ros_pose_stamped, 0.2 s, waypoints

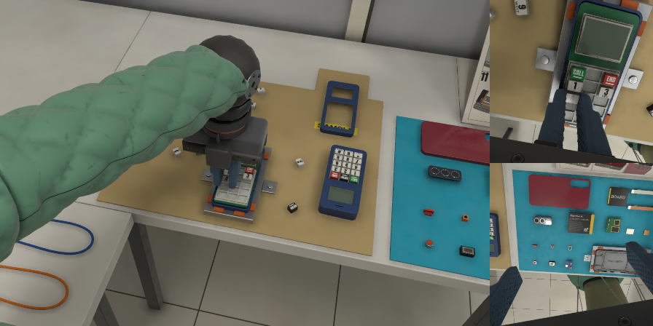R 593 81 1110, 0 0 -100, 0 -100 0, 110. L 578 526 845, 0 0 -100, -30 -95 0, 13. Base. Camera 98 547 1458, 64 -7 -77, -8 -100 2
right_pose: {position: {x: 0.5930, y: 0.0814, z: 1.1097}, orientation: {x: 1.000, y: 0.000, z: -0.001, w: 0.001}}
right_gripper: {position: 0.1100}
left_pose: {position: {x: 0.5780, y: 0.5258, z: 0.8449}, orientation: {x: -0.988, y: 0.152, z: -0.001, w: 0.000}}
left_gripper: {position: 0.0129}
base: {forward: 0.0000, left: 0.0000, turn_left: 0.000}

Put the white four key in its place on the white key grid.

right_pose: {position: {x: 0.5929, y: 0.0814, z: 1.1098}, orientation: {x: 1.000, y: 0.000, z: 0.000, w: 0.001}}
left_pose: {position: {x: 0.5774, y: 0.5256, z: 0.8439}, orientation: {x: -0.988, y: 0.153, z: 0.000, w: 0.000}}
left_gripper: {position: 0.0279}
